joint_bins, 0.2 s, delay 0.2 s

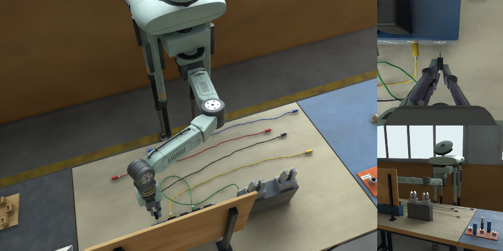R joints 2 101 89 68 -90 -91 -67, 774 -379 64, 18 -1 -98, -6 -100 0, 11. Torso joints 603. Base. Camera 1176 -351 1099, -57 19 -80, 37 93 -4

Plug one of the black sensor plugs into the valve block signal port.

131 130 134 121 124 131 133 0 128 128 128 128
